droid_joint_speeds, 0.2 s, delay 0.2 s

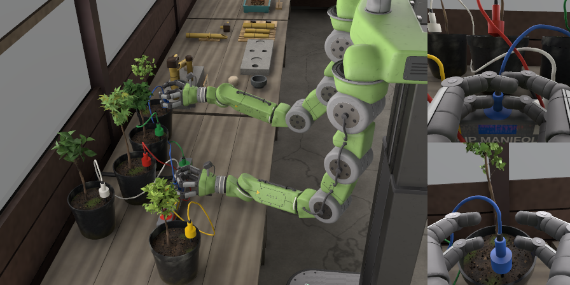R joints 19 8 18 73 69 -25 37, 745 -344 1016, 100 0 -2, 0 -100 -3, 40, tips 18 -28 131, 18 28 130, -18 28 130, -18 -28 130. L joints -29 0 1 80 61 35 12, 625 28 897, 100 -2 3, -2 -100 0, 0, tips 18 9 124, 18 10 109, -18 -13 127, -18 12 127. Torso joints 723. Base. Camera 237 1350 1969, 15 -81 -56, -99 -15 -4

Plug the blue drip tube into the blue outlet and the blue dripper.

[0.00, -0.02, 0.01, 0.02, -0.01, -0.01, 0.02, 0.69, 0.000, 0.000, 0.000, 0.000, 0.000, 0.000, 0.000, 0.000, 0.000, 0.000, 0.000, 0.000, -0.01, -0.02, 0.01, 0.02, 0.00, 0.01, -0.01, 0.69, 0.000, 0.000, 0.000, 0.000, -0.022, 0.016, 0.000, 0.008, -0.001, 0.000, -0.007, -0.001, 0.000, 0.000, 0.000, 0.00]
